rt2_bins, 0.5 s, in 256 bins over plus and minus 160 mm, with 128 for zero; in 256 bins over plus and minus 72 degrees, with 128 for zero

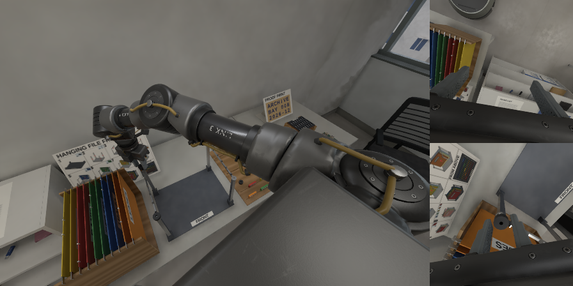R 647 -55 277, 0 0 -100, -80 -60 0, 33. L 408 442 535, 0 0 -100, 0 100 0, 110. Base. Head -38 47. Camera 113 -49 872, 54 -42 -73, -62 -79 0

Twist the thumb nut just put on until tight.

0 128 128 128 128 128 233 179 128 128 128 128 128 128 0 128 128 128 128 128
